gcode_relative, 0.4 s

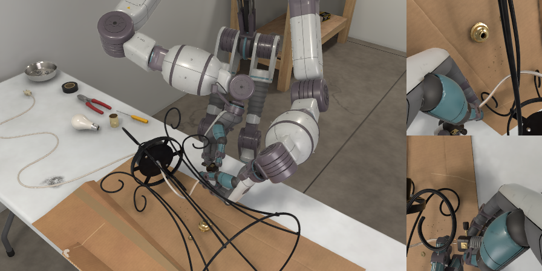R 661 145 832, 86 30 -43, -19 -59 -79, 20, tips 21 36 153, 30 77 154, 6 77 154. L 732 140 827, -24 -96 -16, -17 -12 98, 0, tips 22 -48 155, 24 -68 156, 9 -56 79. Camera 1541 467 1667, -73 -30 -61, -38 92 0

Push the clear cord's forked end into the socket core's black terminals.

T1 G91 G1 X2.7 Y-2.7 Z-0.2 A-1.0 B0.9 C0.5 S5.3
T2 G91 G1 X-0.3 Y0.3 Z0.4 A0.5 B-0.6 C-0.3 S0.0
